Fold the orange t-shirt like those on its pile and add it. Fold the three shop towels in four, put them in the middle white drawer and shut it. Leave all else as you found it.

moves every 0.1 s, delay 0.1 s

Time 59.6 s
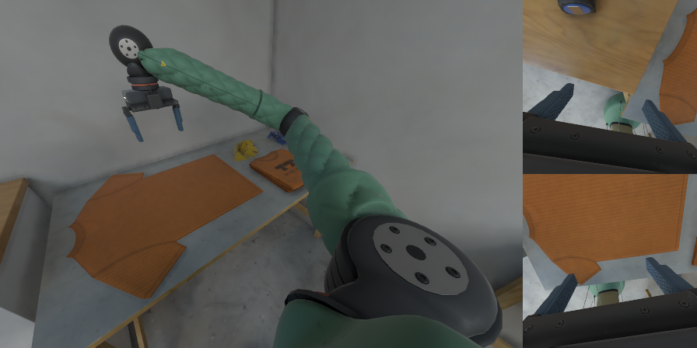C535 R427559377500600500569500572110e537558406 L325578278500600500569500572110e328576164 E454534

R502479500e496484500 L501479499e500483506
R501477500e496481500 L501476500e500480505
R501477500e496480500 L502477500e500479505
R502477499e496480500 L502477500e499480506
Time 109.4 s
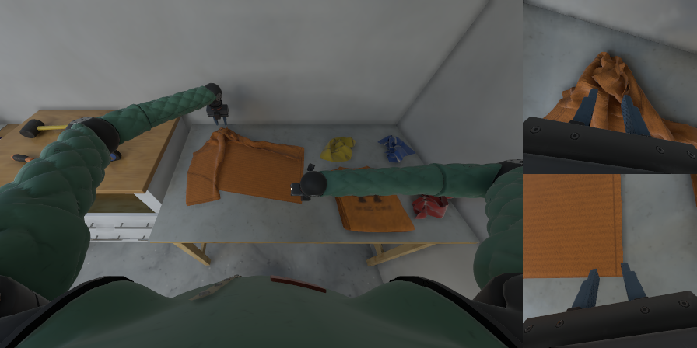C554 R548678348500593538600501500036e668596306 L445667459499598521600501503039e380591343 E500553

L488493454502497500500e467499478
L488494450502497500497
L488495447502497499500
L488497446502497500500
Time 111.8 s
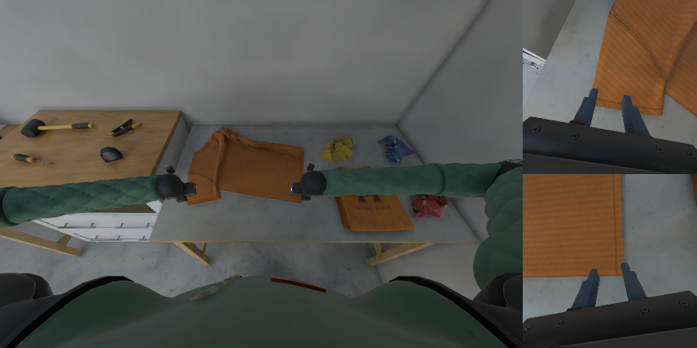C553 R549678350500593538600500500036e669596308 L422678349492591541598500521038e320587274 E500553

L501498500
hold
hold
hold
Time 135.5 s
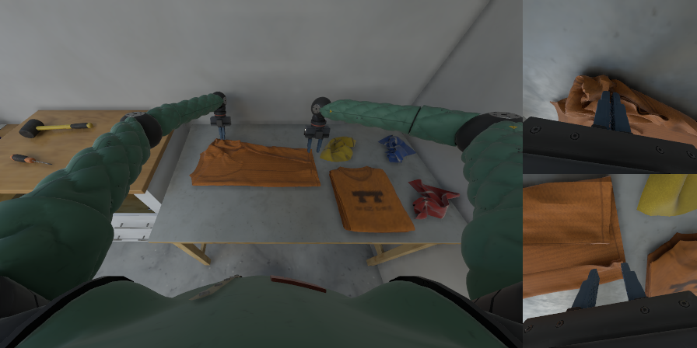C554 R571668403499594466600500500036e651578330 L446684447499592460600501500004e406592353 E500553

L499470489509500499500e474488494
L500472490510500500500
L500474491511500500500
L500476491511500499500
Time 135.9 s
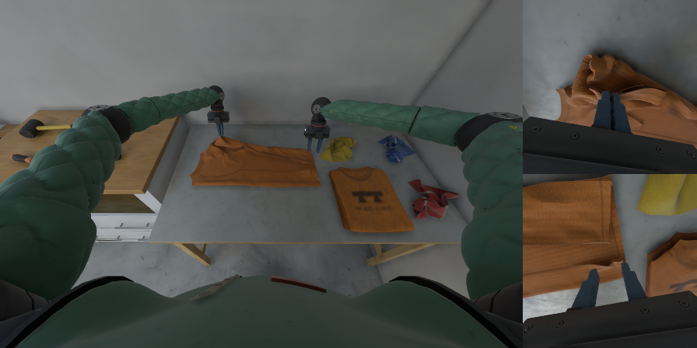C554 R571668404500594466600500500036e652579330 L446673443499596474600501499004e388584348 E500553

L499480492509500499500
L500489495
hold
L500499499
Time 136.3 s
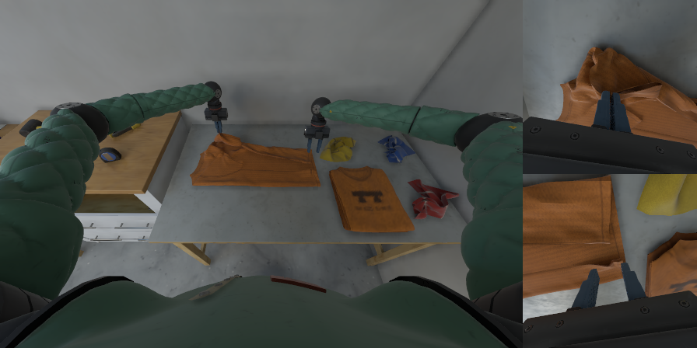C554 R571668404500594466600500500036e652579330 L446666441500599486600500499004e378580344 E500553

hold
hold
hold
hold
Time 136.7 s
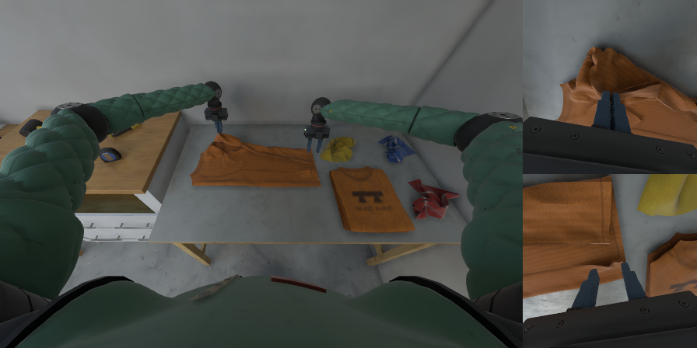C554 R571668404500594466600500500036e651579330 L446666440500599485600500499004e378580344 E500553

L499488489507500500500
L499478480514500500500e472490485
L497477476516500500500e468489481
L498483476516500499500e473494482
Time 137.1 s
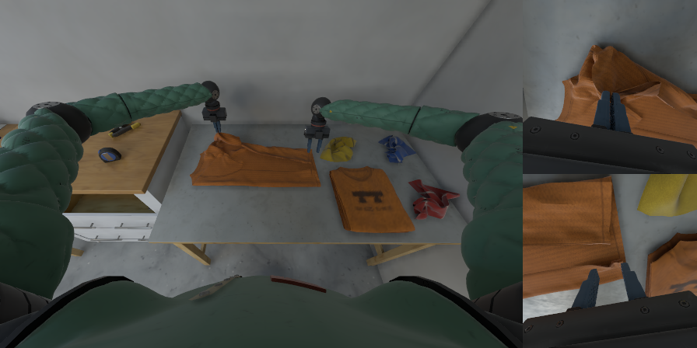C554 R571668403500594466600500500036e651578330 L446660435499600499600501500004e369577339 E500553

L498491476516500499500
L499497476516500500500
L499501476515500500500
L498502476515500500500
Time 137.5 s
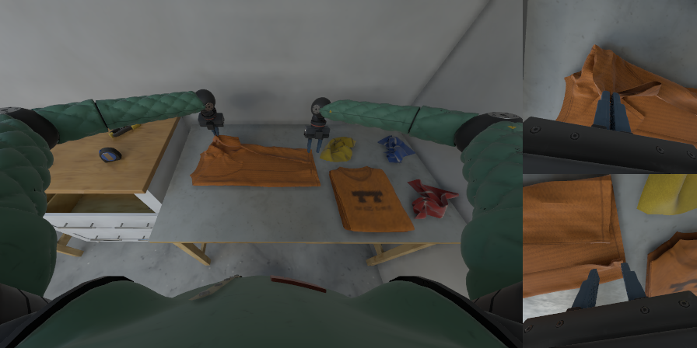C554 R571668404500594466600500500036e652579331 L445657425500597523600501500003e355575330 E500553

L498504474516500500500
L499505474516500499500
L499507476516500499500e488512484
L499509478516500500500e490514485
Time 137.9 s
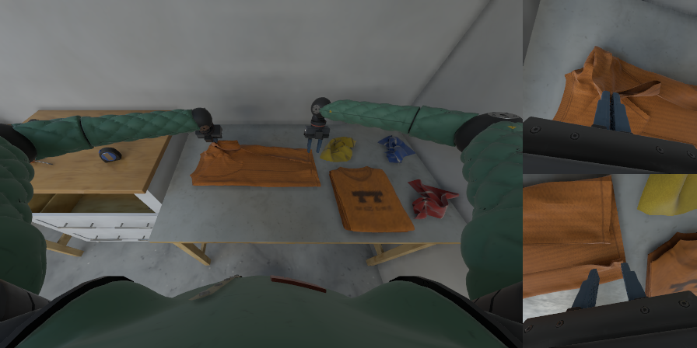C554 R571668404500594466600500500036e652579331 L445659415500589546600500500003e346578319 E500553

L499514478516500500500e492519485
L499518479516500500500e494523485
L499522480516500500500e496527485
L499522481516500500500e498527486
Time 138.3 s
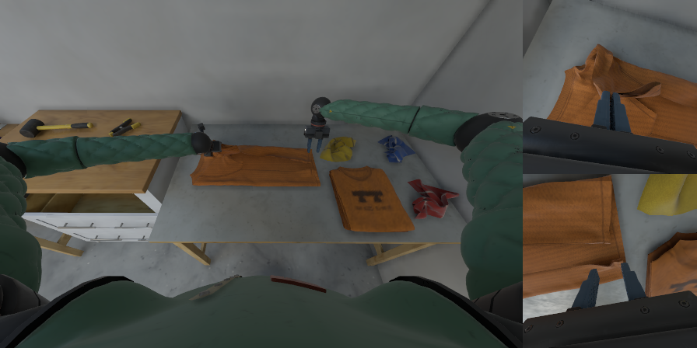C553 R571668404500594466600500500036e651579331 L444666406500575566600500500003e340584311 E500553

L500514488510500500500
L500504495
hold
hold
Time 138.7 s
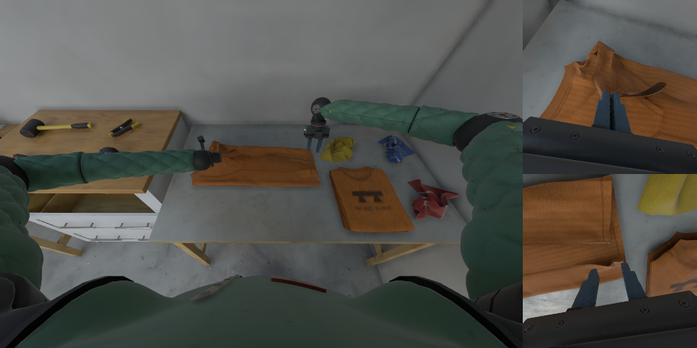C553 R571668405500594466600500500036e652579331 L444672402500567574600500500003e339591306 E500553

hold
hold
hold
L501498499
L501498499
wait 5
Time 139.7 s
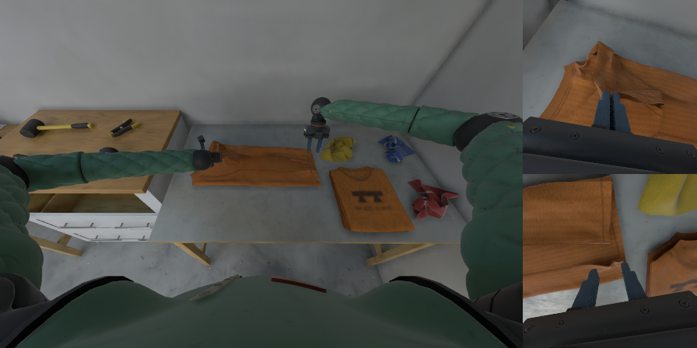C553 R571668404500594466600500500036e651579331 L444672402500567574600500500003e339591306 E500553

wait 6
L504503492503500500500
L507508485506500500500
L509511482507500500500
L509511483507500500500
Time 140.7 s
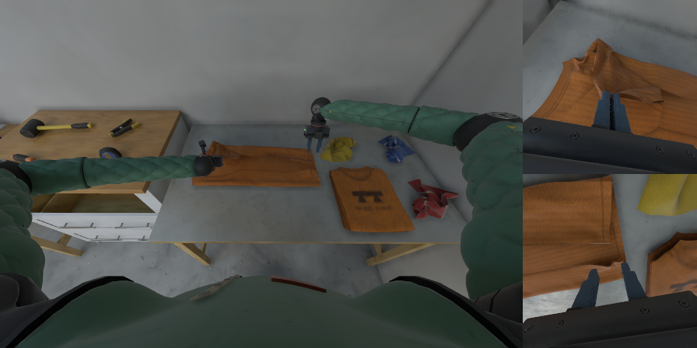C553 R571668404500594466600500500036e651579331 L446674398500563577600500500003e339594305 E500553

L509512483505500500500
L509513484504500500500e507514502
L509513485503501500500
L508512487503500500500
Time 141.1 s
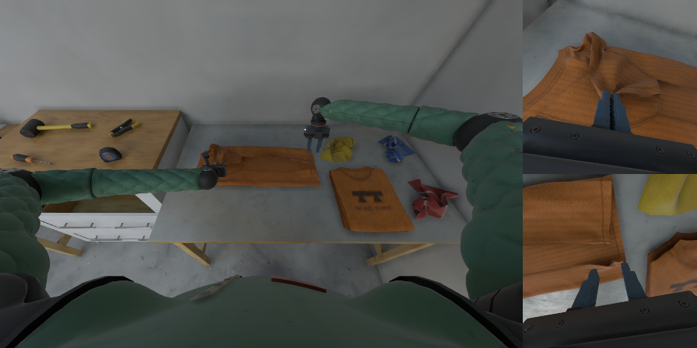C553 R571668405500594466600500500036e651579331 L450680392500557582600500500003e341601303 E500553

L505508491
L502502496
hold
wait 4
L501484506496501500500
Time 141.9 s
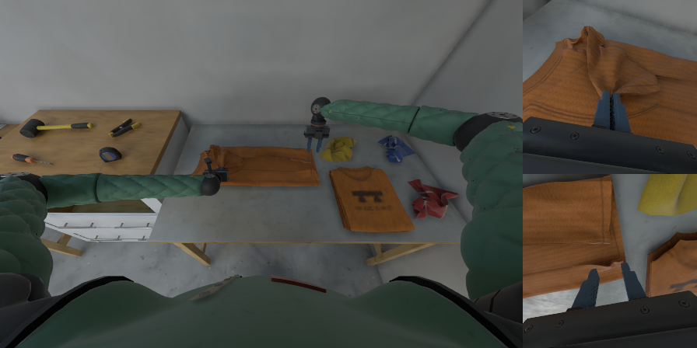C553 R571668405500594466600500500036e651579331 L452683389500556583600500500003e342605303 E500553

L501469514492500500500e501478515
L501463519491500500500e502472519
L502465521490500500500e504474519
L502467522489500500500e507476520
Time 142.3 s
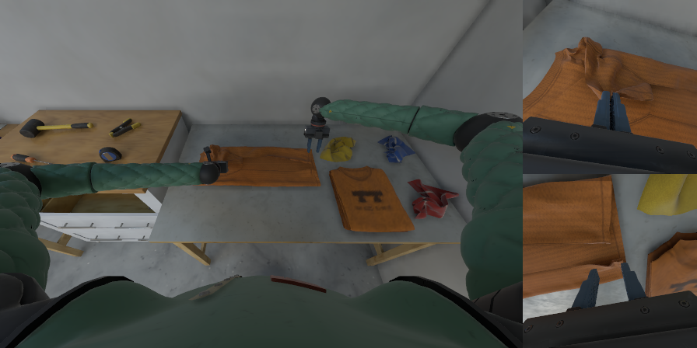C553 R571668405500594466600500500036e651579331 L452673394500563578600500500003e341597307 E500553

L502468522489500500500e508475521
L502470524488500500500
L502469526487500500500
L502471527487500500500
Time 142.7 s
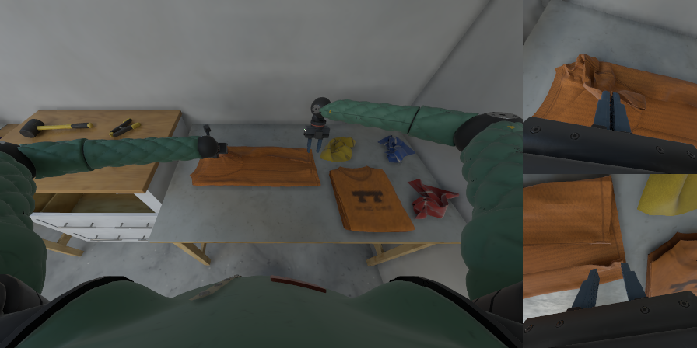C553 R571668404500594466600500500036e651579331 L453660405500575566600500500003e343586314 E500553

L501472529487500500500
L502474531487500500500e521480527
L502478531487500501500
L502481532486500501500
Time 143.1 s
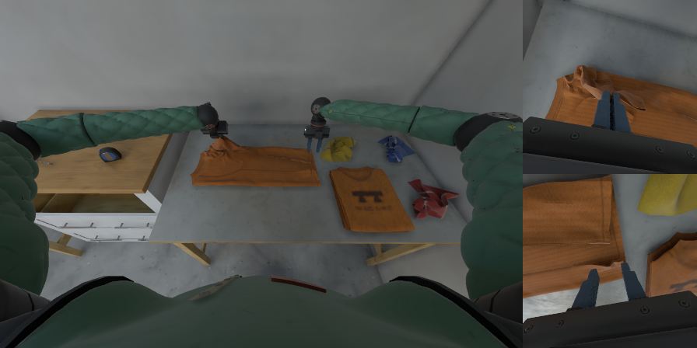C553 R571668404500594466600500500036e651579331 L453649418500587550600500500003e349576323 E500553

L502483532484500500500
L502485533484500500500
L502487534485500500500e538493531
L502490535484500500500
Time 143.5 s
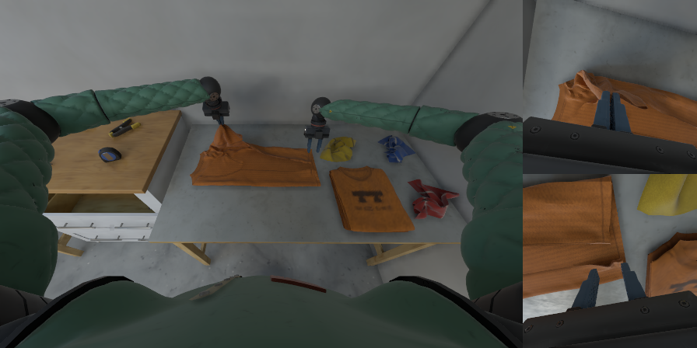C554 R571668404500594466600500500036e651579331 L454642432500596529600500500003e359571333 E500553

L502491536484500500500
L502497534486500500500
L502501535488500500500
L501507535489500501500
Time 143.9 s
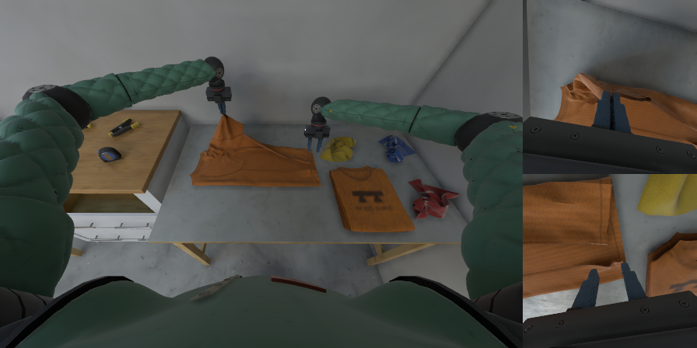C554 R571668404500594466600500500036e651578330 L455639448500600505600500499003e376569345 E500553

L501509534490500501500e568507529
L500506520e548506519
L499500505499499500500
hold
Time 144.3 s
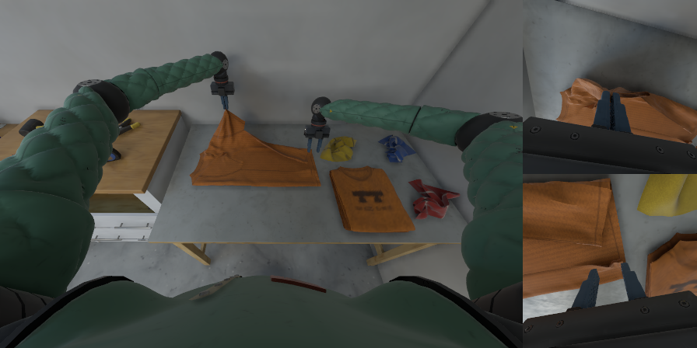C554 R571668403499594466600500500036e651578329 L456643461500600491600500499003e395570353 E500553

L498498498501500501500
L499498499
hold
hold
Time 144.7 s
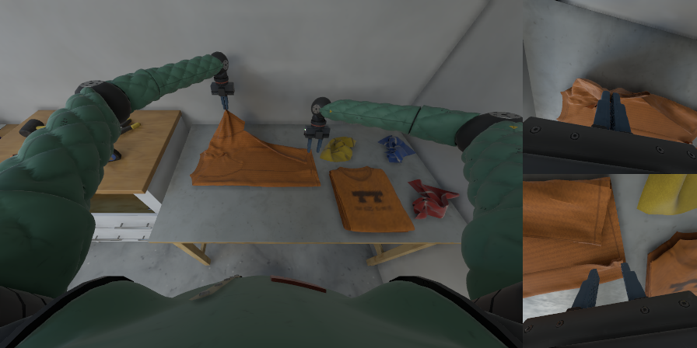C554 R571668404500594466600500500036e652578330 L456643461500600491600500500003e396571354 E500553

hold
L498499498
L497499498
hold
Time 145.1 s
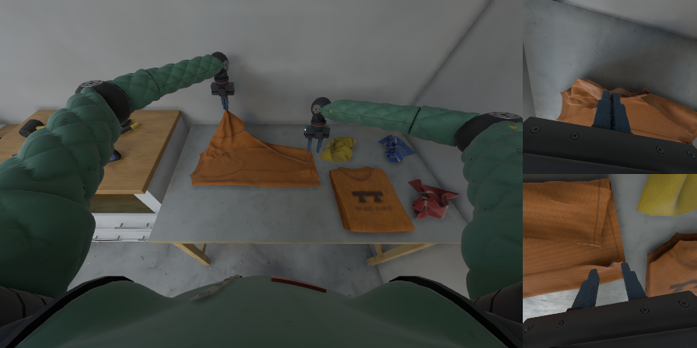C554 R571668403499594466600500500036e651578330 L456643461499600491600501500003e395571354 E500553

hold
hold
hold
hold
L502490506503500499500
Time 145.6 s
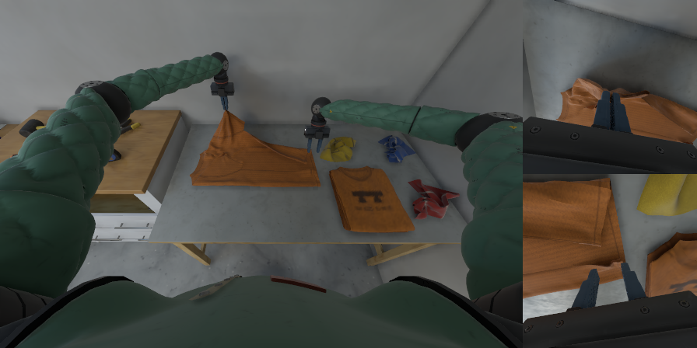C554 R571668404500594466600500500036e651578330 L455643461499600491600501500003e395571354 E500553

L504483509507500499500
L502482494509500500500
L499486474510500500500
L497488461511500500500e462498483
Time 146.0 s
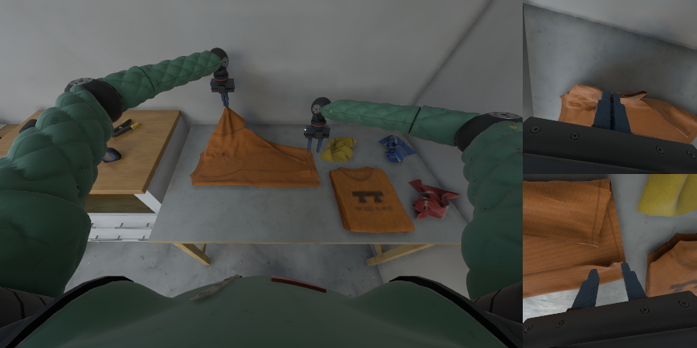C554 R571668403499594466600500500036e651578330 L456638461499600501600501500003e391569352 E500553

L497490455510500500500e462497481
L498494456510500499500e466499481
L499498461510500499500
L499500462511500500500
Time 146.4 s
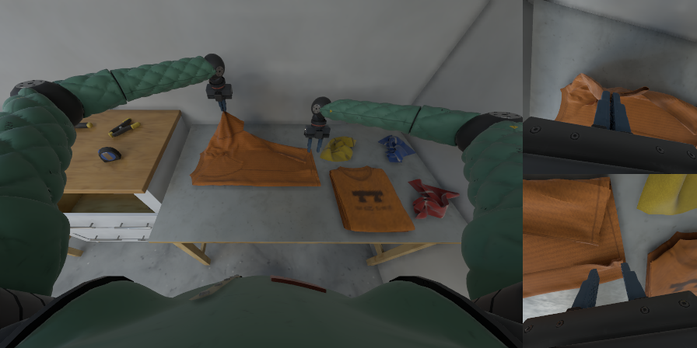C554 R571667404500594466600500500036e652578330 L456634444500598518600500500003e372565343 E500553

L499501462511500500500
L498501462511500499500
L498501463510500499500
L498505463510500500500e481505483
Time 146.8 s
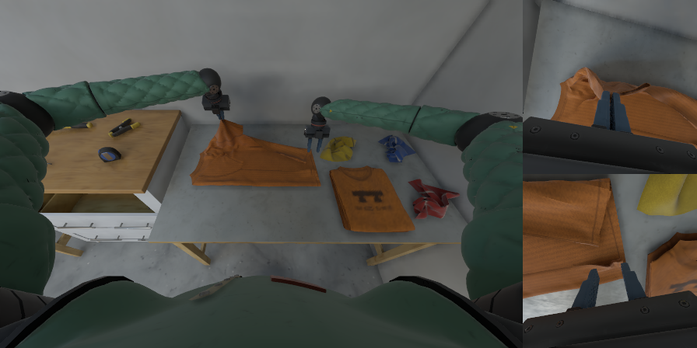C554 R571667404500594466600500500036e651578330 L456635428500594534600500500003e358567332 E500553

L498510464511500500500
L499514465511500500500
L499517467511500500500
L499519469511501500500
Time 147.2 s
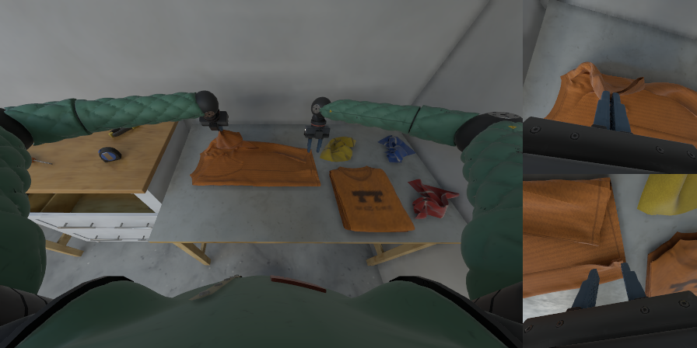C553 R571668404500594466600500500036e652579331 L455640413500587549600500500003e348570324 E500553

L499521470511501500500e490517486
L499524471512500500500
L498526473512500500500
L499528476511500500500
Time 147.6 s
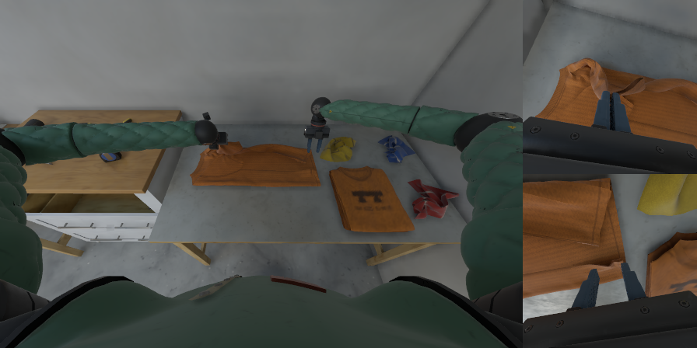C553 R571668404500594466600500500036e651579331 L455651401500577564600500500003e343578316 E500553

L499529479510500500500e500525491
L499531482510500500500e501525492
L499532484509500500500e503526493
L499534486509500500500e504527493
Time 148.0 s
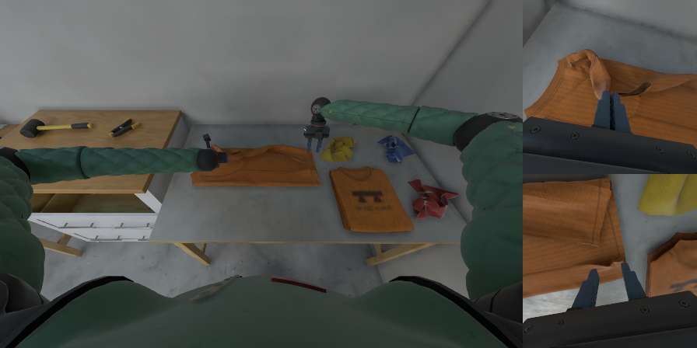C553 R571668404500594466600500500036e651579331 L454664392500567574600500500003e341588311 E500553

L498533489508500500500e505525494
L498535491507500500500e507525496
L499532494506500500500e508523498
L500520497504500500500e507515500
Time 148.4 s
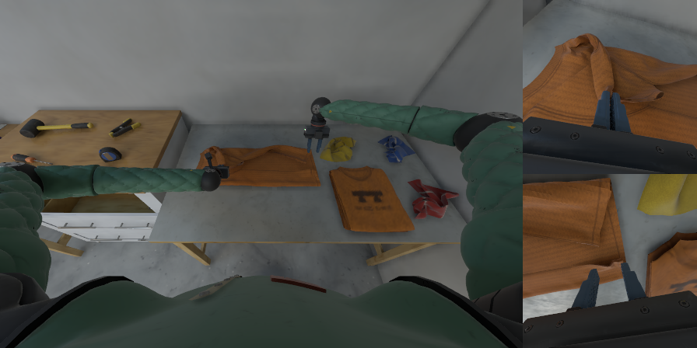C553 R571668405500594466600500500036e651579331 L453680389500558581600500500003e342599307 E500553

hold
hold
hold
hold
hold
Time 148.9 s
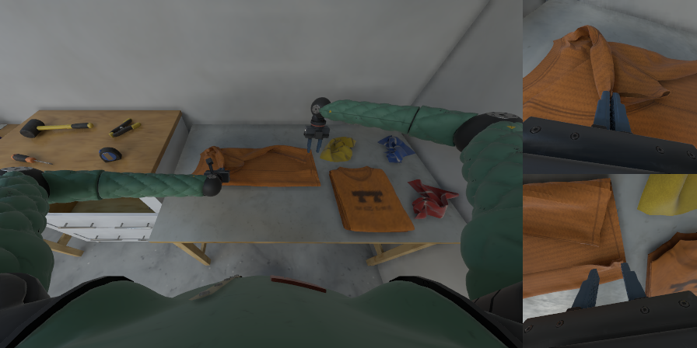C553 R571668405500594466600500500036e651579331 L453683388500556583600500500003e343603306 E500553

hold
L501498499
hold
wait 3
R487500503507500500503 L497499499
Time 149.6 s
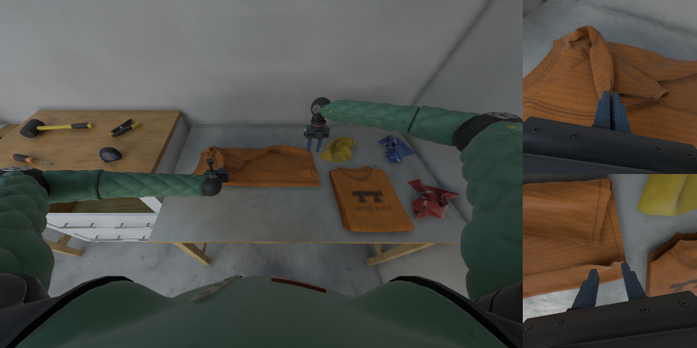C553 R571668405500594466600500500036e651579331 L454683388500556583600500500003e343603306 E500553

R473501507513500500500 L494499499
R466501509515500500495 L492499498
R466501509516500500494 L492499498
R468501509516500500500 L493500499
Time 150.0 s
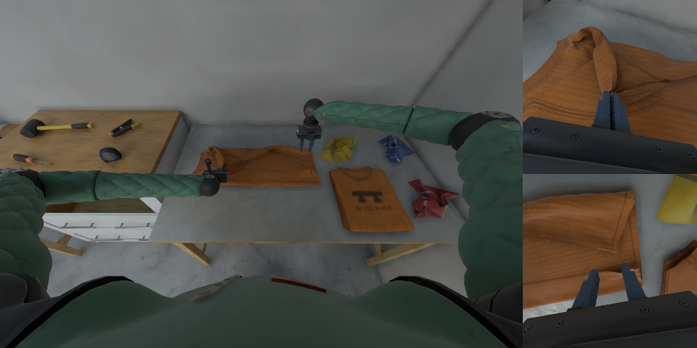C553 R560669408500599483600500500033e649579333 L451683388500556583600500500003e342602305 E500553

R468501508516500500500 L493500499
R468502508516500500500 L493499499
R468502509516500500500 L493499498
R468501509515500500500 L494499498
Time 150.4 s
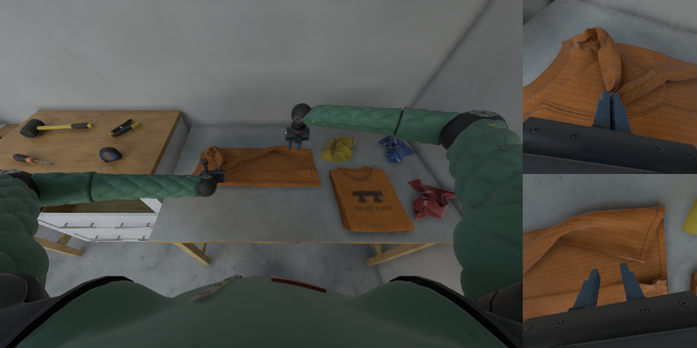C553 R546670412500600506600500500033e645580336 L448684388500556583600500500003e340601302 E500553

R467501508516500500497e479507513 L494499498
R469502508516500500507e480506512 L493499499e499496501
R470501508515500501500 L493499498
R482500505509500501515
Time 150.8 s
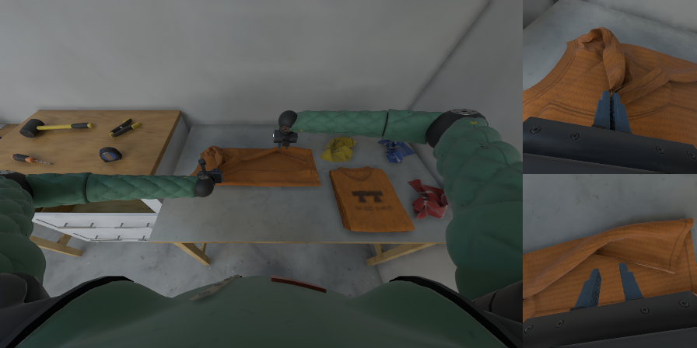C553 R532672416501596529600500499030e639582340 L445684388500556583600500500003e339600301 E500553

hold
R502498499501500500485
hold
hold
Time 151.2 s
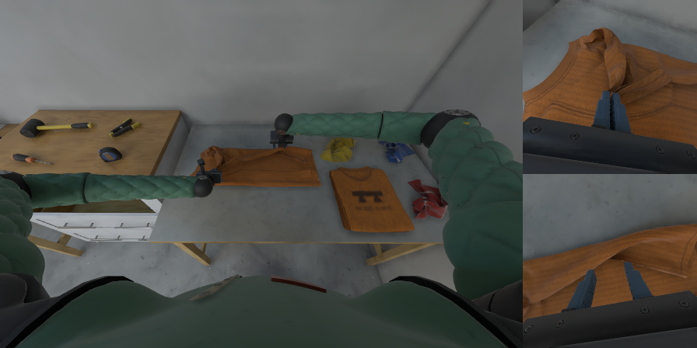C553 R529672417500594534600500499039e636583341 L445684387500556583600500500003e338599300 E500553

hold
R500499499
hold
hold
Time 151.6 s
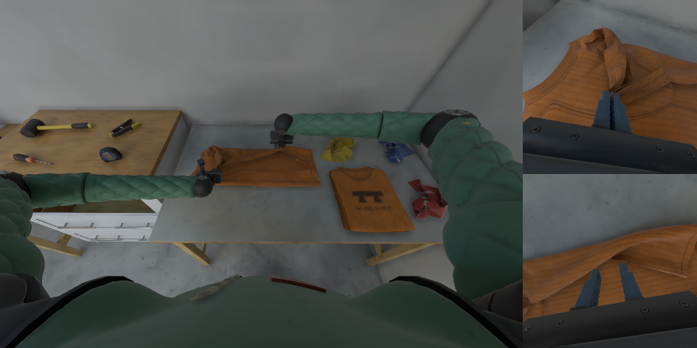C553 R529672417500594534600500500030e636583342 L444684387500556583600500500003e338599300 E500553

hold
hold
hold
R503499499
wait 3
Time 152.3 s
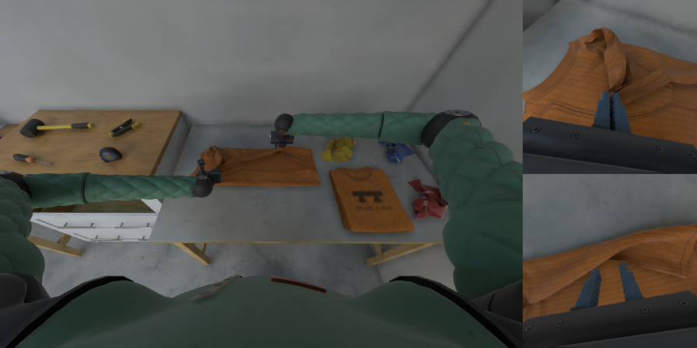C553 R530672417500594534600500499030e637583341 L444684387500556583600500500003e338599300 E500553

R507498497499507501500
R512498495498515502500
R514499494497518503500
R514500494497518503500
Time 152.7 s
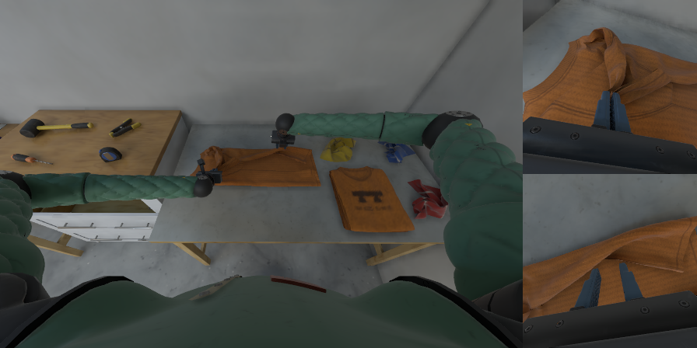C553 R532672417502594533599501489030e638584340 L445684387500556583600500500003e338599300 E500553

R515500495497519502500
R514500495497518502504
R513500495497518502500 L501499499
R513500495497518502500
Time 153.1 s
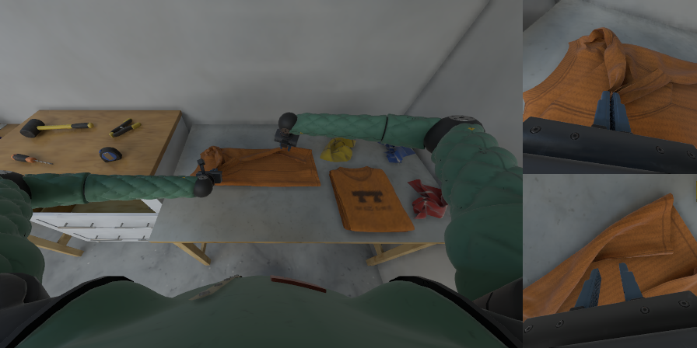C553 R538672415507596527592504462030e640586338 L444684387500556583600500500003e338599300 E500553

R513501495498518502497
R512501496498517503500 L501498499
R512501496497518503500
R512501495497518502500
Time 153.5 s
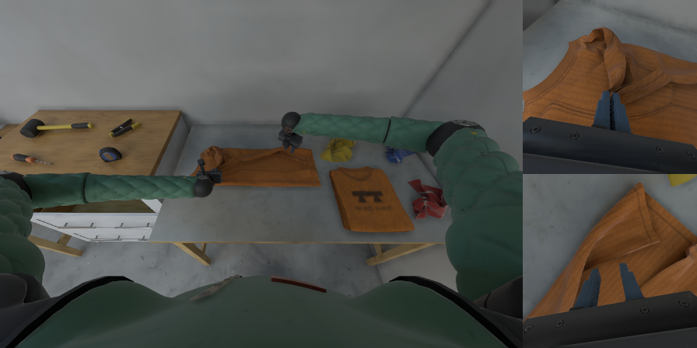C553 R543673413510597521579505438031e642589336 L445684387500556583600500500003e338600300 E500553

R512502495497518502500
R511501496497518503500
R511502497498518503505
R511502496497518502500
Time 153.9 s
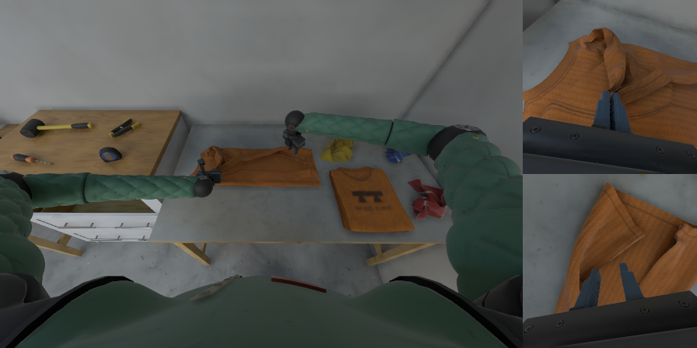C553 R548674412511599513559504419031e643591334 L445684387500556583600500500003e338600300 E500553

R510502496497517502500
R510502496497518502500
R510502496497518502500
R509502497498517503500
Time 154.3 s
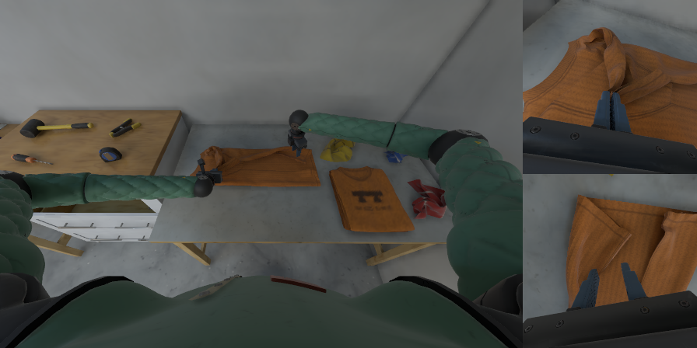C553 R552676410510599506534502406036e645593332 L445684387500556583600500500003e338600300 E500553

R509503497499518503500
R510504497500518502500
R510504497500518502503
R510506496500518503500
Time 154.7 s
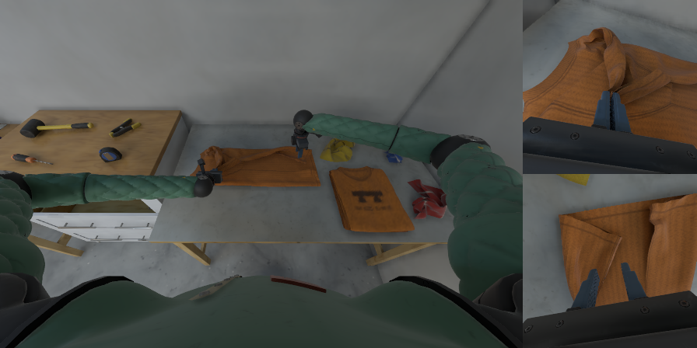C553 R556677410508600501508501400036e647596329 L445684387500556583600500500003e338600300 E500553

R509507496500518503500
R509507497501519502494
R508508498501518502500
R507509498500517503500e500507497
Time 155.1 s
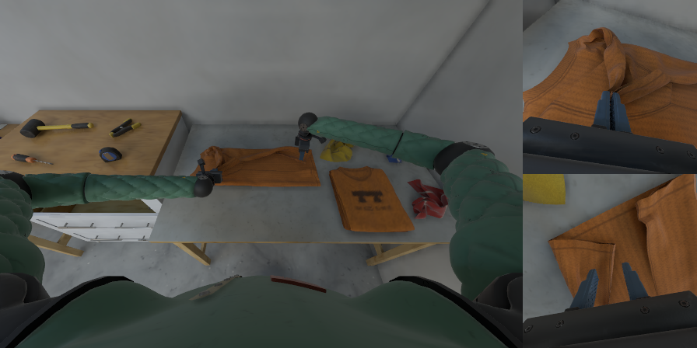C553 R559681408504600500480501402039e650599326 L444684387500556583600500500003e338600300 E500553

R505508498500518503500
R503509498501517502500
R501511499501510501500
R500513499
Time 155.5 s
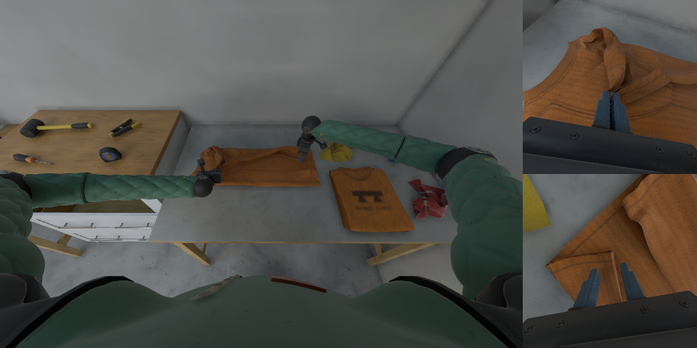C553 R562685408500600500455500411034e651601323 L444684388500556583600500500003e338599300 E500553

R500511499
R500509499
R500504499
hold
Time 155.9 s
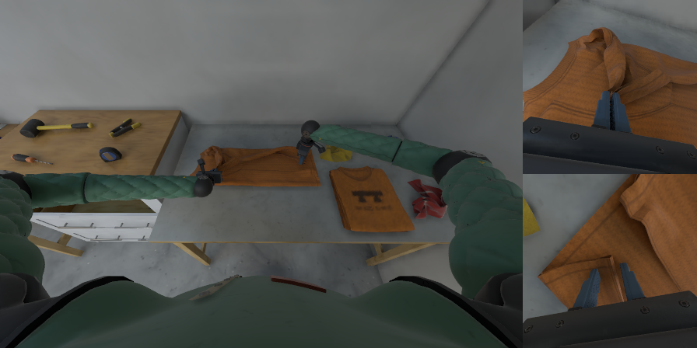C553 R562691408500600500453500412034e650604323 L444684388500556583600500500003e338599300 E500553

R501498499500500500493
hold
hold
R500499499
